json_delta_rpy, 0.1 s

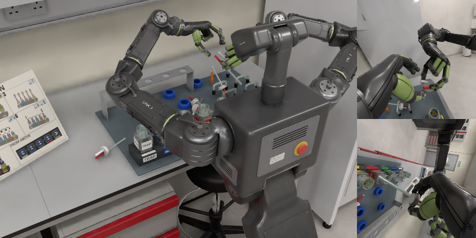R 395 -110 311, 64 46 -61, -63 77 -9, 28, tips 15 22 124, 24 68 125, 6 61 125, -11 43 56, -22 42 51. L 430 -81 360, -45 -43 -79, -10 90 -43, 51, tips 15 -14 124, 23 -79 126, 7 -80 126, -10 -40 66, -21 -39 59. Base. Camera -669 663 1038, 70 -38 -60, -49 -87 -2

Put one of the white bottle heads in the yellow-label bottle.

{"right": {"grip": 0.13, "thumb": {"thumb_x": 0.0, "thumb_y": -1.0, "thumb_z": 0.0}, "ring": {"ring_x": -0.7, "ring_y": 0.5, "ring_z": 1.3}, "little": {"little_x": 0.6, "little_y": -1.0, "little_z": 1.0}}}
